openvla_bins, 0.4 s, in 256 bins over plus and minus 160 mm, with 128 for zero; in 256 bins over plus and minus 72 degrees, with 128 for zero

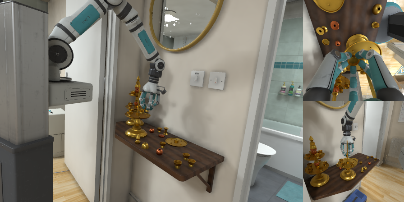R -23 35 1059, -22 96 18, -96 -25 15, 27, tips 0 -21 147, 20 -6 146, 12 18 146, -14 18 147, -20 -7 147. Base. Camera 384, 9 -98 -16

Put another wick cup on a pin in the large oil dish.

127 141 129 128 128 128 20 128 128 128 128 128 128 128 128 128 128 128 128 128 128 128 128 128 128
